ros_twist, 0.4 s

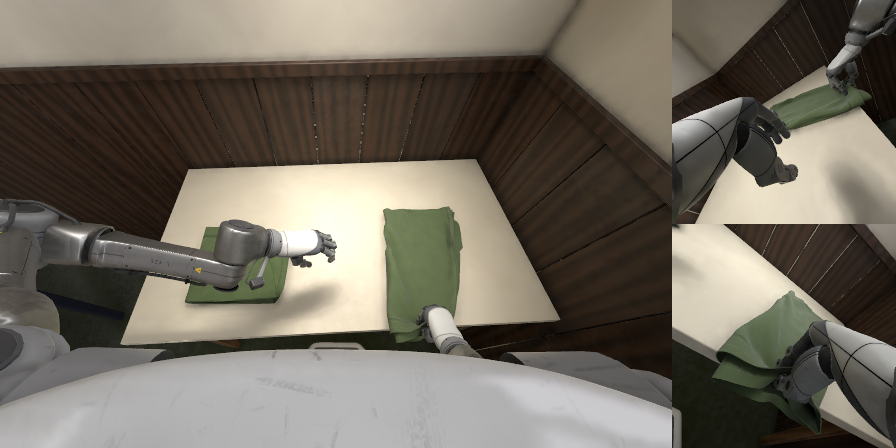R 256 -250 20, 13 0 -99, 99 0 13, 0, tips 17 38 133, 26 52 135, 9 53 136, -11 51 131. L 388 50 163, 8 -24 -97, -30 92 -26, 43, tips 14 -21 134, 25 -80 135, 6 -80 135, -11 -80 131. Base. Camera 122 2 763, 54 0 -84, 1 -100 0

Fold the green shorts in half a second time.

right_twist: {linear: {x: -0.014, y: 0.000, z: 0.000}, angular: {x: -0.01, y: 0.07, z: 0.00}}
right_gripper: {position: 0.000}
right_thumb: {thumb_x: 0.000, thumb_y: 0.000, thumb_z: 0.000}
right_index: {index_x: 0.000, index_y: 0.000, index_z: 0.000}
right_middle: {middle_x: 0.000, middle_y: 0.000, middle_z: 0.000}
right_ring: {ring_x: 0.000, ring_y: 0.000, ring_z: 0.000}
left_twist: {linear: {x: 0.000, y: 0.000, z: 0.000}, angular: {x: 0.00, y: 0.00, z: 0.00}}
left_gripper: {position: 0.043}
left_thumb: {thumb_x: 0.000, thumb_y: 0.000, thumb_z: 0.000}
left_index: {index_x: 0.000, index_y: 0.000, index_z: 0.000}
left_middle: {middle_x: 0.000, middle_y: 0.000, middle_z: 0.000}
left_ring: {ring_x: 0.000, ring_y: 0.000, ring_z: 0.000}
cmd_vel: {linear: {x: 0.000, y: 0.000}, angular: {z: 0.000}}
